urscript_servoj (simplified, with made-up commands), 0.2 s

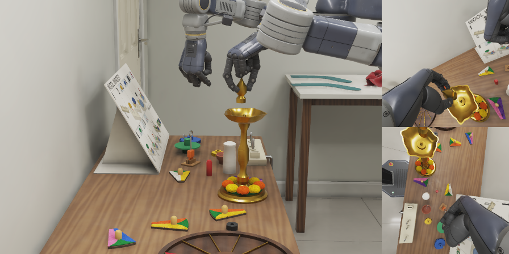R joints 48 101 -81 88 100 -102 -8, 431 -261 1039, -42 -50 -76, 49 58 -65, 0, tips 21 44 81, 17 48 124, 6 43 74, -10 40 66, -22 39 60. L joints 7 104 -76 110 71 -110 103, 386 -20 1071, 1 0 -100, -100 -10 -1, 20, tips 16 -29 124, 24 -64 125, 6 -63 125, -10 -43 56, -22 -42 51. Torso joints 555. Base. Camera 716 1360 1330, -14 -96 -25, -99 14 0
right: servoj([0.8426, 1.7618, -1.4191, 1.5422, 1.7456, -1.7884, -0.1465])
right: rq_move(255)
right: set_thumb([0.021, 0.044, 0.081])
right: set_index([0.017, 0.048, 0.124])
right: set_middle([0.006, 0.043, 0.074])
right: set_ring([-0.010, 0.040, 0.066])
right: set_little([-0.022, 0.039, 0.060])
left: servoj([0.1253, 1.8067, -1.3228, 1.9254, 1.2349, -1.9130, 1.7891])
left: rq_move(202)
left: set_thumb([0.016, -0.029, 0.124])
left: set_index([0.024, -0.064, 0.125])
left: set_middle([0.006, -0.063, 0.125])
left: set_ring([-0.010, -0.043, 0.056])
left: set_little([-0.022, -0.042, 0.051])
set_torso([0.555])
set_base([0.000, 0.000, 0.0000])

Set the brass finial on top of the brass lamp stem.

right: servoj([0.8417, 1.7617, -1.4190, 1.5409, 1.7455, -1.7885, -0.1468])
right: set_index([0.017, 0.047, 0.125])
right: set_middle([0.006, 0.044, 0.075])
right: set_ring([-0.010, 0.040, 0.067])
right: set_little([-0.022, 0.038, 0.060])
left: servoj([0.0989, 1.8389, -1.3929, 1.9364, 1.2704, -1.8722, 1.8732])
left: rq_move(241)
left: set_thumb([0.018, -0.050, 0.117])
left: set_index([0.022, -0.053, 0.121])
left: set_middle([0.006, -0.054, 0.122])
left: set_ring([-0.011, -0.042, 0.056])
set_base([0.000, 0.000, 0.0002])
